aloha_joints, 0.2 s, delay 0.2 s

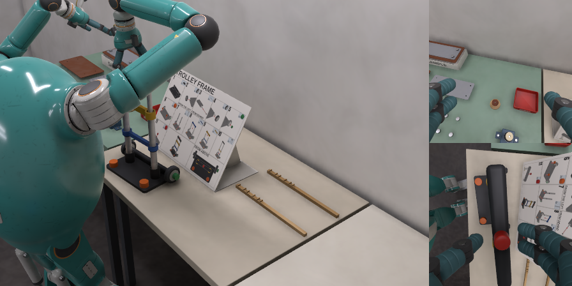R joints 114 51 -67 116 112 -95 103, 335 -55 1134, 8 -1 -100, 98 -19 8, 40, tips 0 -29 145, 12 28 147, -12 28 147. L joints 49 55 -1 120 51 -97 122, 539 298 1143, 77 -9 -63, -11 -99 0, 105, tips 0 62 146, 12 -60 146, -12 -60 146. Torso joints 483. Base. Camera -799 -1170 1823, 70 50 -52, 58 -82 -1
[0.856, 0.959, -0.012, 2.093, 0.882, -1.690, 2.130, 0.83, 0.000, 0.062, 0.146, 0.012, -0.060, 0.146, -0.012, -0.060, 0.146, 1.983, 0.895, -1.170, 2.027, 1.960, -1.658, 1.799, 0.32, 0.000, -0.029, 0.145, 0.012, 0.028, 0.147, -0.012, 0.028, 0.147, 0.483, 0.000, 0.000, 0.000]

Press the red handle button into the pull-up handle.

[0.855, 0.960, -0.011, 2.094, 0.882, -1.690, 2.130, 0.83, 0.000, 0.062, 0.145, 0.012, -0.060, 0.147, -0.012, -0.060, 0.147, 2.013, 0.900, -1.149, 1.994, 1.997, -1.691, 1.782, 0.32, 0.000, -0.029, 0.145, 0.012, 0.028, 0.147, -0.012, 0.028, 0.147, 0.483, 0.000, 0.000, 0.000]
